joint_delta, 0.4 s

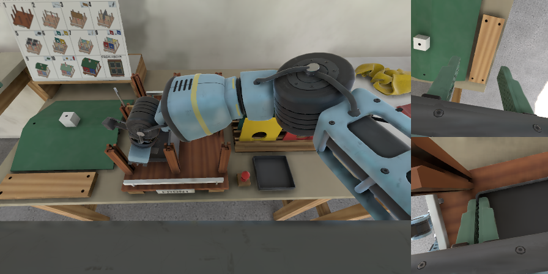R joints 113 -12 -111 75 -84 48 -6, 427 206 834, -1 38 -93, 100 2 0, 2. L joints 146 72 -99 107 -75 107 -52, 424 410 1103, -1 1 -100, -100 -2 1, 50. Torso joints 421. Base. Head 0 56. Camera 178 0 1317, 57 0 -82, 0 -100 0

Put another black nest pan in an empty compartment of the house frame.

R483491487489486488504498 B500500500
